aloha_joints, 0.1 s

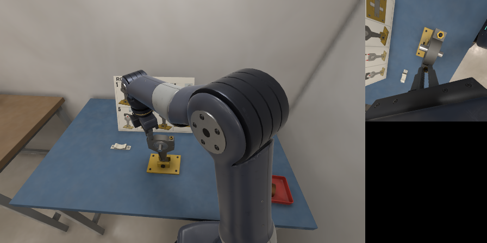R joints -40 29 76 0 76 95, 416 303 215, 0 -1 -100, -82 -58 1, 12. Torso joints 515. Base. Head 2 45. Camera 22 158 692, 70 3 -71, 4 -100 0
[-0.707, 0.505, 1.321, -0.007, 1.321, 1.666, 0.11, 0.515, 0.000, 0.000, 0.000, 0.041, 0.790]

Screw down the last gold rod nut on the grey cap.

[-0.707, 0.505, 1.320, -0.007, 1.323, 1.667, 0.20, 0.515, 0.000, 0.000, 0.000, 0.042, 0.790]
